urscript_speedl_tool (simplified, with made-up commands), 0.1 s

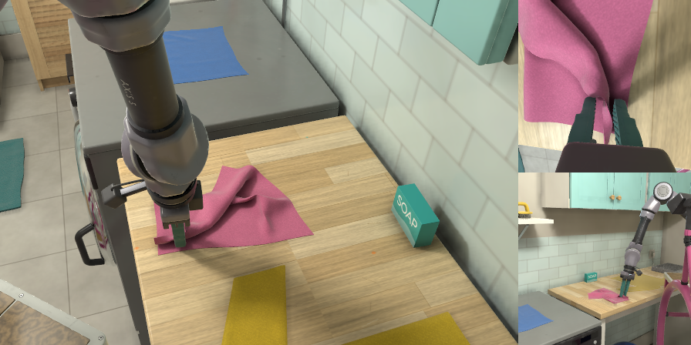R -121 642 542, -5 97 24, 17 25 -95, 18. Camera 1514, 1 68 73, 100 -2 0

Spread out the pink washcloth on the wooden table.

speedl(in_tool([0.000, 0.000, 0.000, 0.00, 0.00, 0.00]), a=5)
rq_move(167)
